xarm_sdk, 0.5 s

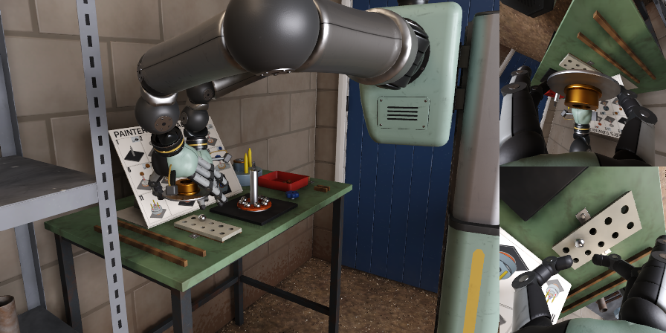R 562 100 72, -9 8 -99, -74 66 12, 27, tips 0 -24 129, 23 103 129, 0 21 130, -23 99 132. L 469 297 168, 17 -56 -81, 92 38 -7, 98, tips 0 59 145, 23 -82 144, 0 -57 147, -23 -82 144. Base. Camera -15 979 425, 42 -87 -24, -90 -43 -1
right.set_servo_cartesian([562.1, 100.2, 71.8, 172.9, 0.2, -131.4])
right.set_gripper_position(182)
right.move_thumb(0.0, -23.7, 129.3)
right.move_index(23.0, 102.6, 129.2)
right.move_middle(0.0, 21.0, 130.4)
right.move_ring(-23.0, 99.5, 132.0)
left.set_servo_cartesian([468.8, 297.4, 167.9, -175.1, 35.5, 115.2])
left.set_gripper_position(662)
left.move_thumb(0.0, 59.1, 145.4)
left.move_index(23.0, -82.1, 143.7)
left.move_middle(0.0, -56.7, 147.0)
left.move_ring(-23.0, -82.1, 143.7)
base.move(0.0, 0.0, 0.0)

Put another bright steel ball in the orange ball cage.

right.set_servo_cartesian([560.5, 98.8, 24.9, 172.9, 0.1, -131.4])
right.set_gripper_position(183)
right.move_thumb(0.0, -23.7, 129.4)
right.move_index(23.0, 102.5, 129.3)
right.move_middle(0.0, 21.1, 130.3)
right.move_ring(-23.0, 102.4, 129.2)
left.set_servo_cartesian([468.6, 297.6, 169.5, -175.2, 35.5, 115.2])
left.set_gripper_position(561)
left.move_thumb(0.0, 35.7, 145.6)
left.move_index(23.0, -82.6, 143.5)
left.move_middle(0.0, -20.6, 144.2)
left.move_ring(-23.0, -82.6, 143.5)
base.move(0.2, 0.1, 0.0)
